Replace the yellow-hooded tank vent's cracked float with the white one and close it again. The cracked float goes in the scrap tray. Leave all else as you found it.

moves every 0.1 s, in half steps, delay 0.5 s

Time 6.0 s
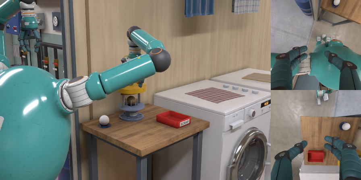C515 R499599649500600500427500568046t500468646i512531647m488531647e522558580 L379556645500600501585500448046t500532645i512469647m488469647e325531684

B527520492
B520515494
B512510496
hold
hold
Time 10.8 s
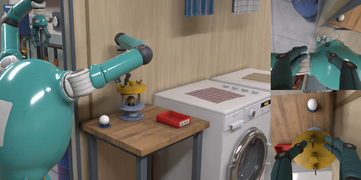C515 R481614710500600500432500573046t500468646i512531647m488531647e508565641 L380556680500600501582500443046t500532645i512469647m488469647e328531722

R457494513513500510500
R453498492507500507500
R462500470501500503500t500504499
R480502457493502496500
R502502454487502490500t500501500
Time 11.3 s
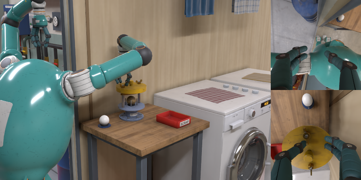C515 R480615717494600507432491573049t500466646i512531647m488531647e507566643 L380556680500600501582500443046t500532645i512469647m488469647e328531722

R524506461486500489500
R542506481487500490500t500497501e501494494
R549504505491500492500t500496501e495494504
R539500529498500499500t500495501
R523498543504500505500
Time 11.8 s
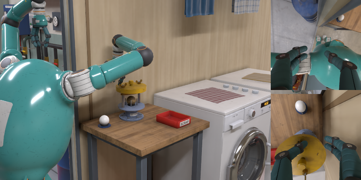C515 R471615712493599508432489573044t500471645i512531647m488531647e509565640 L380556680500600501582500443046t500532645i512469647m488469647e328531722

R498496546511500509500
R476494539514500511500
R461494518514500511500
R453496497511500509500t500504499
R460498473503500502500t500505499
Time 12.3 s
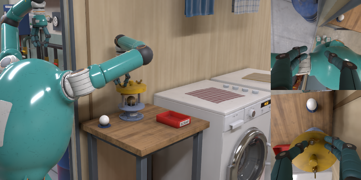C515 R481615712498600501432498573047t500467646i512531647m488531647e508565642 L380556680500600501582500443046t500532645i512469647m488469647e328531722

R471502456493500496500
R496502453489500491500t500502500e504484486
R521506459486502489500e505486484
R542506479486502489500e501494494
R548504499489500491500e497500505
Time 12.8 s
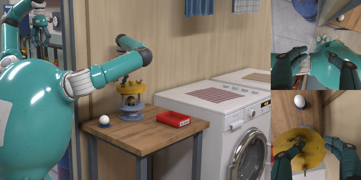C515 R474614717490599511433485572048t500466646i512531647m488531647e508566641 L380556680500600501582500443046t500532645i512469647m488469647e328531722

R540502523498500496500t500497501e494500510
R527498540505500503500t500496501
R502494546511500509500
R479494541513500513500
R462496523511500512500
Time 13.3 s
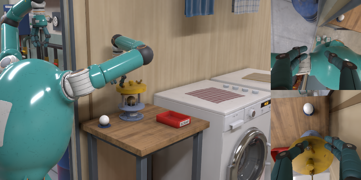C515 R477615708499600502432498573044t500471645i512531647m488531647e509564640 L380556680500600501582500443046t500532645i512469647m488469647e328531722

R454498502511500509500t500503499
R457498478505498503500t500504499
R467502458497500498500t500504499
R492502453491500492500
R516504456486500489500
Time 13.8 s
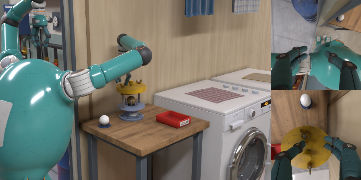C515 R479614718493599508433489573050t500464646i512531647m488531647e507566643 L380556680500600501582500443046t500532645i512469647m488469647e328531722

R537506474486502489500
R547504496489502491500t500497501
R542502519t500496501e492494509
R529498537502500501500t500496501
R508496545509500508500t500497500
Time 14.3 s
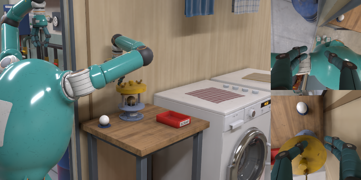C515 R472614711494600507432491572043t500471645i512531647m488531647e509564640 L380556680500600501582500443046t500532645i512469647m488469647e328531722

R485496543514500511500t500499500
R465494526514498511500
R454496506513498510500t500503500
R454498483506500506500t500504500
R463502461497500501500t500505499
